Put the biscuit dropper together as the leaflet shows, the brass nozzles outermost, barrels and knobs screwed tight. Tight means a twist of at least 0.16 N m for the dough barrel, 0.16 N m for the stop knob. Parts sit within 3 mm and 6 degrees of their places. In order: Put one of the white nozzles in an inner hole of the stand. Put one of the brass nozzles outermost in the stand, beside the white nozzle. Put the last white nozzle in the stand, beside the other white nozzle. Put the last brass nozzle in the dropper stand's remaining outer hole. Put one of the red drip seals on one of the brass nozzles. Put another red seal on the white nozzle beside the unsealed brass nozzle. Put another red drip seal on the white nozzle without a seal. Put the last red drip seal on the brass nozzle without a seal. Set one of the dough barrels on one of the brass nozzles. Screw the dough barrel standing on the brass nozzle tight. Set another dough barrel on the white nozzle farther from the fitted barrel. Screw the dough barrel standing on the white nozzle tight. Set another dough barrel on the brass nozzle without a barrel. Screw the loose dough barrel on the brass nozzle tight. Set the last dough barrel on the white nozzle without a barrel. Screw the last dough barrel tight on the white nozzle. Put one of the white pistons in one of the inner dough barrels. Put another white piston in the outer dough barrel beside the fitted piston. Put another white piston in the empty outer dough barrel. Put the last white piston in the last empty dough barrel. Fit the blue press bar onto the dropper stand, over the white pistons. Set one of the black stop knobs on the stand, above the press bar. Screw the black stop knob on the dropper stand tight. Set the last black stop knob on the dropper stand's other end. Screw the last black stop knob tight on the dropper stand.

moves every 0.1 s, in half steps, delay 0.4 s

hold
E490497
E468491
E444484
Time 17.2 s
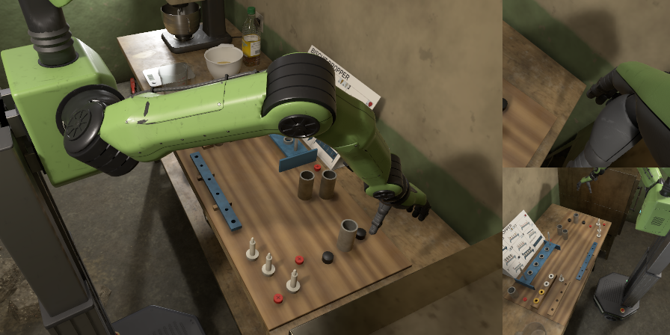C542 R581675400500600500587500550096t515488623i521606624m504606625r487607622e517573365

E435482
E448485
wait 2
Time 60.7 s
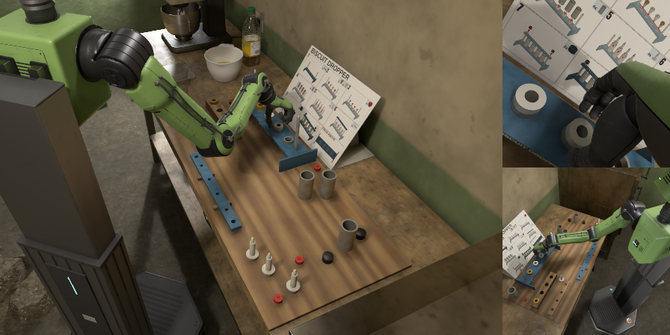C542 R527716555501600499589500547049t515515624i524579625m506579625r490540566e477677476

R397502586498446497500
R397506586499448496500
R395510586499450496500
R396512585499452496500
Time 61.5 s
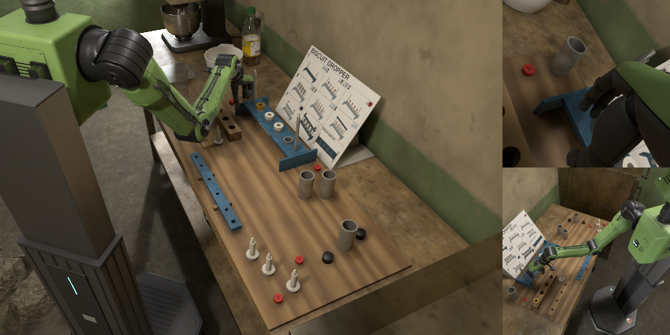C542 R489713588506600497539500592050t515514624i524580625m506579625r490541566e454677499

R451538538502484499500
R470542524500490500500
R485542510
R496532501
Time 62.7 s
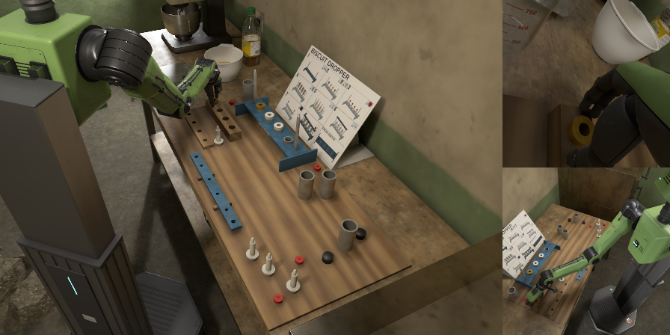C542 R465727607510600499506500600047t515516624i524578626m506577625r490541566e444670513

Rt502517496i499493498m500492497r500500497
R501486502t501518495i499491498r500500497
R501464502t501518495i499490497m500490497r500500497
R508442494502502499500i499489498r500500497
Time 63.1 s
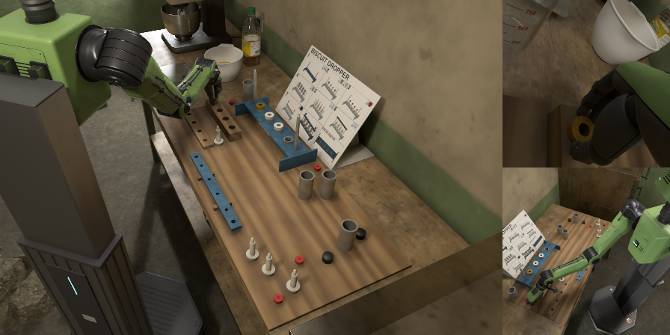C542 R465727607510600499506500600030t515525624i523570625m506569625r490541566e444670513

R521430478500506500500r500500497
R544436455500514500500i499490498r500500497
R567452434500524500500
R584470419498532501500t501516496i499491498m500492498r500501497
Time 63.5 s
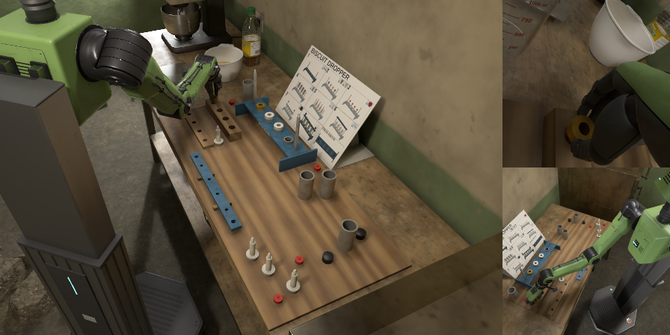C542 R466720607510600500506500600027t515527624i524569625m506568625r490541561e444671512

R590476414498538501500t501515496i499492498
R591480412500540500500t501514497
R590484411500542500500t501513497r500501499
R590486411498544501500i499493498m499493497
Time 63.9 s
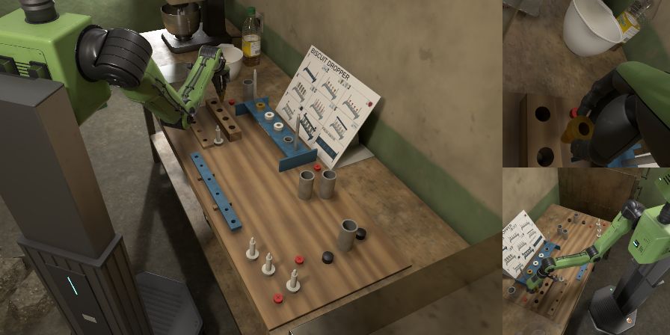C542 R478710594509600498522500598027t515526624i524569625m506568625r490541558e449676503

R593488411498546501500t501512497i499494499m499494498r499501499
R593490411500548500500
R593492411500552500500m500495498
R590494414498552501500
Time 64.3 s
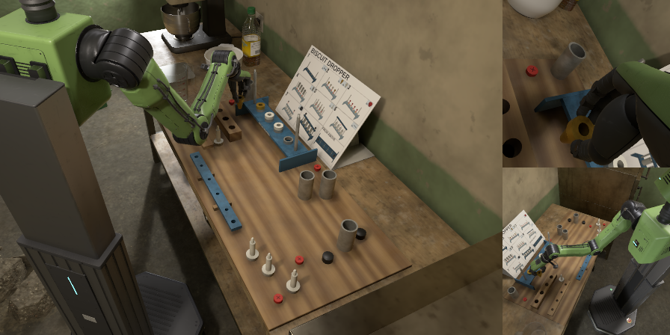C542 R495706578508600496547500588027t515526624i524568625m507568625r490542556e458680492

R584496419497550500500t501511497i499494498
R576498425499546498500
R566500432499540498500
R558504441498534497500t501513497m500494498
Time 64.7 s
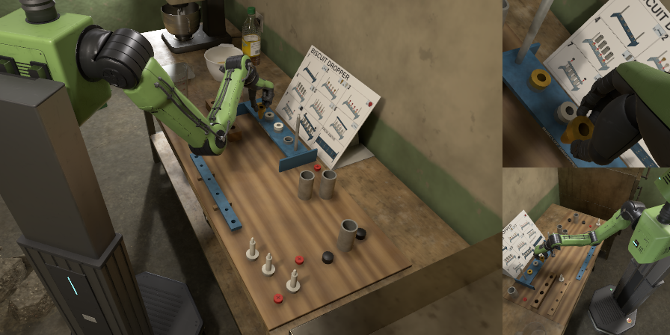C542 R514705559505600494576500565028t515526624i524569626m506568625r489543555e471679479

R548510452499528498500t501516496i499493498m500493498
R534518466499520498500i499492498m500492497
R518522481t501517495i499491498
R508520491
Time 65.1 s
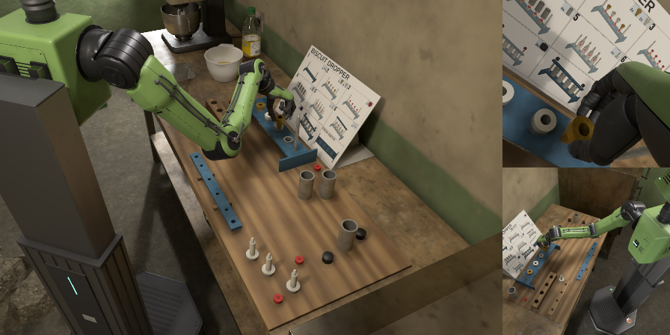C542 R529705544503600492593500537028t515525624i524568625m506568625r489543555e482675470

hold
hold
hold
hold
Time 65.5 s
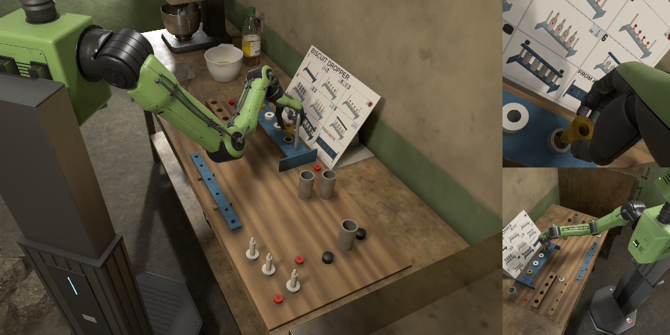C542 R536710537503600491597500526027t515526624i524568625m506568625r489543555e485673466

R498502501500500500500t501516496
R498508501
R498516501500498500500
R498520501500496500500
R498520501500496500500
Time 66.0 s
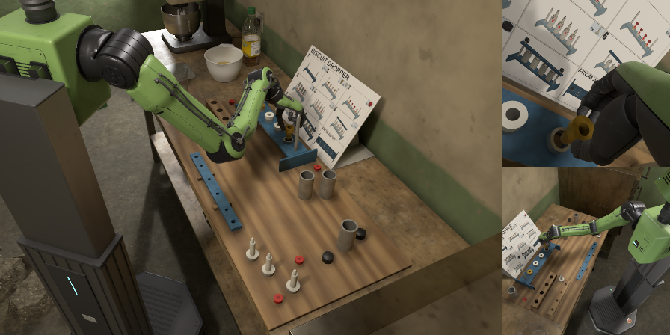C542 R536710537503600491597500526027t515526624i524568625m506568625r489543555e485673466

R498518501500496500500
R497514500t502515496i498492498m500493498
R499512498500498500500
R500514500500496500500
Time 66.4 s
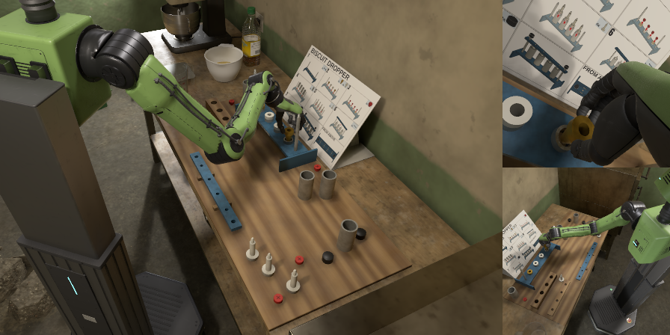C542 R536714537503600491596500528027t515526624i524568625m506568625r489543555e484674465

R498518501
R498516501502496499500
R500510500
R499504498
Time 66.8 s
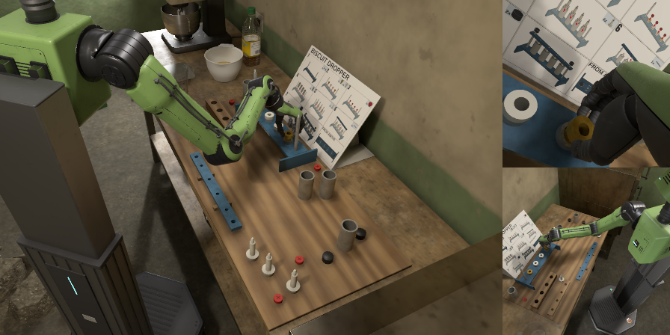C542 R536717537503600491595500530027t515526624i524568625m506568625r489543555e483675465

R500500500500500500500
hold
hold
R498500501t501511498i500494499m500494499
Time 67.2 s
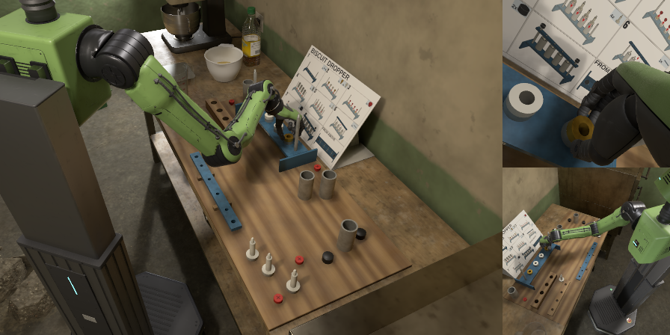C542 R536720537503600492595500533027t515526624i523568625m506568625r489543555e482675464

Rt500504499i500498499m500498499
Rt500499500i500501500m500501500
Rt500498500i499502500m500502500
Rt500497500i500503500m500503500
Rt500496500i500504500m500504500
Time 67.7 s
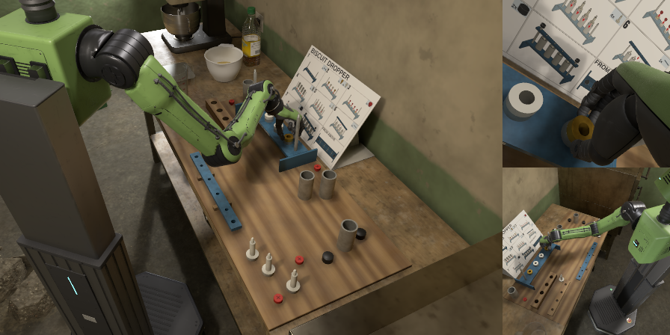C542 R536720537503600492595500533028t515525624i524569625m507568625r489543555e482676464

Rt500494500i500505500m500506500r500498505
Rr500499505
Rr500500506
Ri500501500r501499505
R500496500t500502500m500499500r501499505
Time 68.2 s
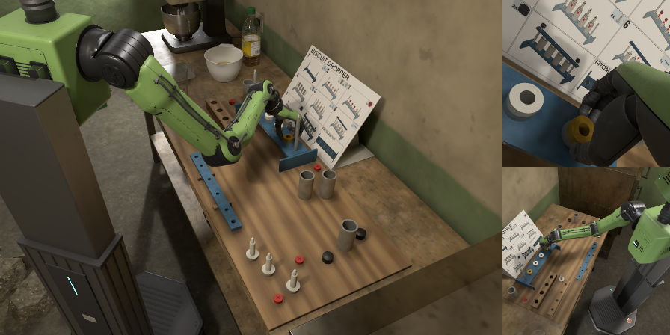C542 R536720537503600492595500533037t515521624i524573625m507573625r489543556e482676464

R500474500500506500500t501506500i500498500m500497500
R500446500499510498500t500502500i500498500m500498500
R499418498499514498500t500503500i500498500m500498500
R495400494496518498500t500498500i501500500m500501500
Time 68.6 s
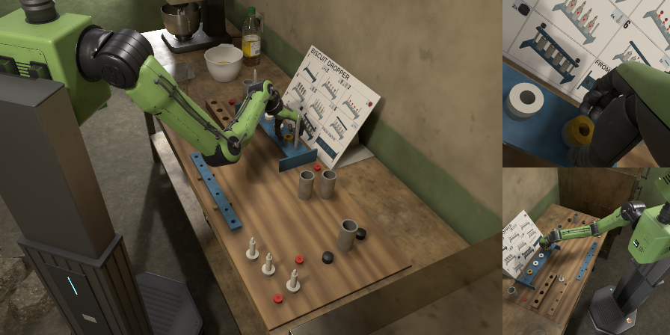C542 R536720537503600492595500533044t515517624i523576625m507576625r490541563e482676464

R492386486496520498500i500501500m500501500
R483384472496520495500
R468408444495516491500
R455446418493510488500
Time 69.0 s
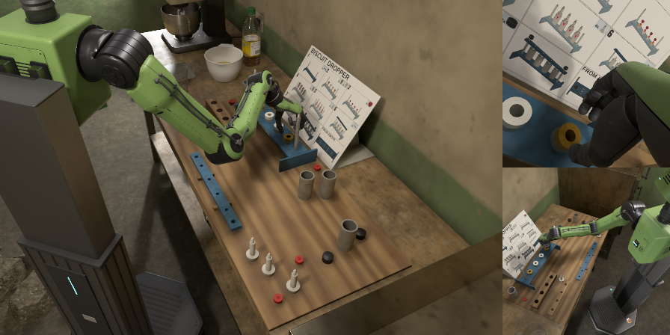C542 R536707537503600491597499525037t515521624i524574625m507574625r490541566e486672467

R457506407490510490500i500499500
R466556412489514499500
R480580429495526504500
R493578449502536506500
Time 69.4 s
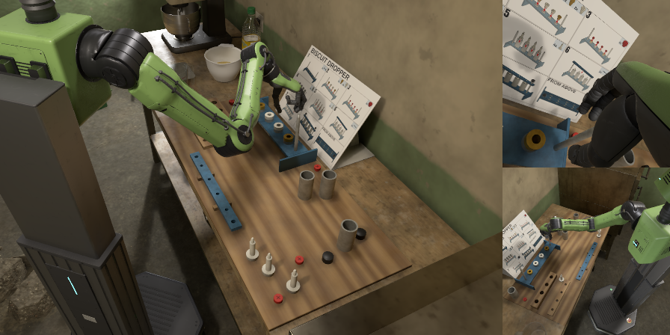C542 R532687531506599489599496513040t515519624i524575625m507575625r490541566e491669465

R513568472502530506500
R527552489500518503500
R523528497
R509508498
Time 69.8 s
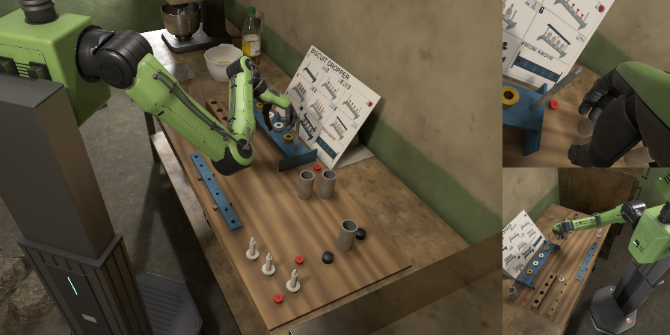C542 R525695512507598483600493501040t515519624i523574625m507575625r490541566e490669449

hold
hold
hold
hold
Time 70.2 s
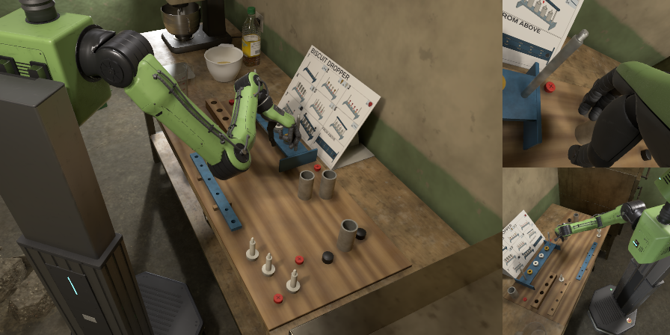C542 R529706509502599483599496486040t515519624i524574625m507575625r490541566e488671448

B500500496
B500500487
B500500474
B500500461
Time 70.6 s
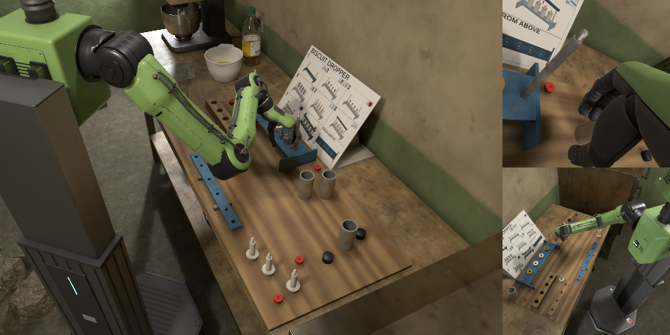C542 R529706508502599483599495486040t515519624i524574625m507575625r490541566e488671448

B500500449
R500500497 B500500439
B500500431
B500500427
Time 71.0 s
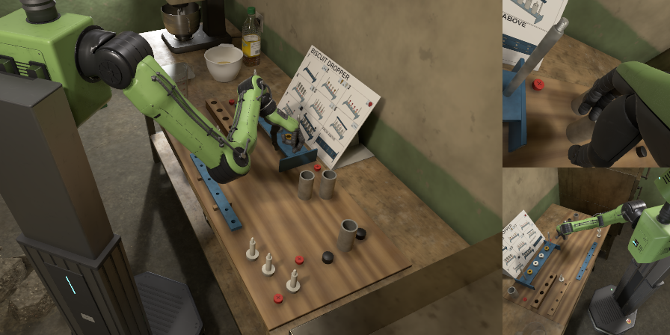C542 R531706501502598483598495481040t515519624i524574625m507575625r490541566e488671444

B500500425
B500500425
B500500428
B500500433
